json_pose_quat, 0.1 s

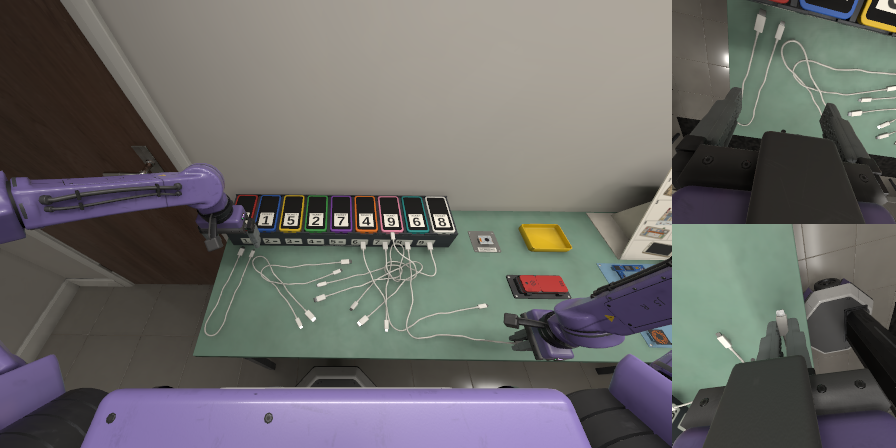R 237 -453 862, 0 0 -100, -100 6 0, 11. L 460 257 978, 0 0 -100, 0 -100 0, 94. Base. Head 0 55. Camera 122 -1 1542, 57 0 -82, 0 -100 0
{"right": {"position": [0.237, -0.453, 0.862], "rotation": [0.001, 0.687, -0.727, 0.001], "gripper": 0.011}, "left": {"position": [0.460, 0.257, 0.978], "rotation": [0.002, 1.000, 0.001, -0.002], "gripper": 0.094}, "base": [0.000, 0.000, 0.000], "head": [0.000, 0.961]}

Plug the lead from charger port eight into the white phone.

{"right": {"position": [0.265, -0.440, 0.887], "rotation": [0.001, 0.747, -0.665, 0.000], "gripper": 0.000}, "left": {"position": [0.461, 0.258, 0.978]}}
